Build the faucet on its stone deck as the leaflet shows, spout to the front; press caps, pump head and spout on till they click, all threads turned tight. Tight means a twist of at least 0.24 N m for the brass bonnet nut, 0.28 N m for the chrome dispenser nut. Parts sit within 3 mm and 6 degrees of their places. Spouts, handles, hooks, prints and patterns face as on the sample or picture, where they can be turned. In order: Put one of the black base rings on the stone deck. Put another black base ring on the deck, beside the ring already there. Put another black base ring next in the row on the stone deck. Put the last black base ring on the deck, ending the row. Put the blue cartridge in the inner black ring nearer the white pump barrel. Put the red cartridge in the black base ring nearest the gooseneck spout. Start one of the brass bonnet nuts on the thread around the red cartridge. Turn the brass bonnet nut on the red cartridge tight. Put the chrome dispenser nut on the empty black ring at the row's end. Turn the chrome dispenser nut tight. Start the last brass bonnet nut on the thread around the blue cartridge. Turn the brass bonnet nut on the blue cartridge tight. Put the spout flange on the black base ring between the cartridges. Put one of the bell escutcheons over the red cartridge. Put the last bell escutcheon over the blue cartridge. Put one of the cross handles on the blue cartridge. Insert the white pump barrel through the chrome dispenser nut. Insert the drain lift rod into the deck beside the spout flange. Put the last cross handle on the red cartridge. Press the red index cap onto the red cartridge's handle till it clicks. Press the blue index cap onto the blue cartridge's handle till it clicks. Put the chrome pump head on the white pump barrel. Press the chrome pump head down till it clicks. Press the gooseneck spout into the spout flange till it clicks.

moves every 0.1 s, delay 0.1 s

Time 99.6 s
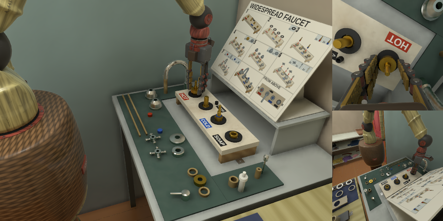C533 R529625487499600500423500564044e465488439

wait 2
R499498499501486500500
R499498499501471500500
R499498499501459500500
R499498499501451500500
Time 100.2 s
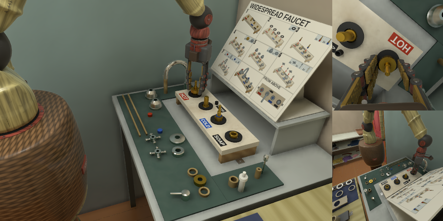C533 R529625487499600500408499539044e465488439

R499498499501447500500
R499498499501446500500
R499498499501446501500
R499498499501446501500
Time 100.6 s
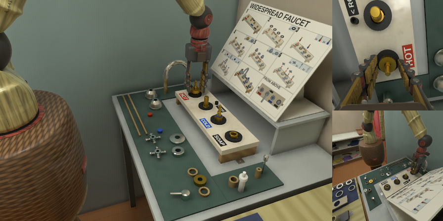C533 R529625487499600500407499462044e465488439

R499498498501446501500
R499498498501446500500
R499498499502446500500
R498498499501446501500
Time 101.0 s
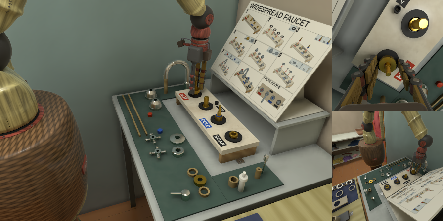C533 R529625487498600500454499411044e465488439

R499498498501446501500
R500499499501446500500
R500499499501446500500
R499498499501446500500
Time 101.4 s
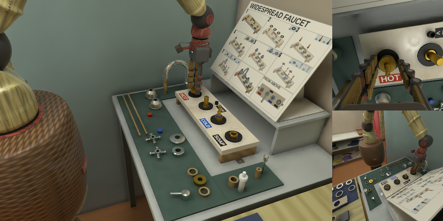C533 R529625487498600499543500409044e465489439

R499497499501446500500
R499498499501446500500
R499498499501446501500
R499498499501446501500
